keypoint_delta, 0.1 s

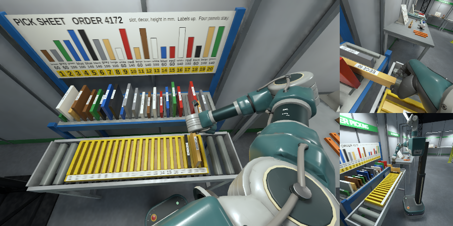R 201 622 386, -4 92 40, 100 1 5, 11, tips 15 29 124, 16 65 125, 7 45 63, -10 43 56, -22 42 51. Base. Head -26 52. Camera 1578, 0 79 61, 100 0 0

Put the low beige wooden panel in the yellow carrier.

R500500500496500499505500500t500498500i499502500m500499506r500498506l501498505 B500500500 E501499
